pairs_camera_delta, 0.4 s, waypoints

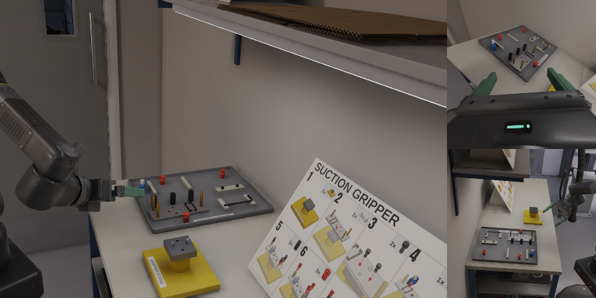R -248 108 1054, 50 15 86, 87 -9 -49, 110. Base. Camera 644, 6 -92 -38

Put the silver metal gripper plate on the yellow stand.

position x=+16 y=-8 z=+22 rotation rx=-11.6 ry=-16.4 rz=-12.8 grip=-34 | base forward=+0 left=-1 turn_left=+0.0
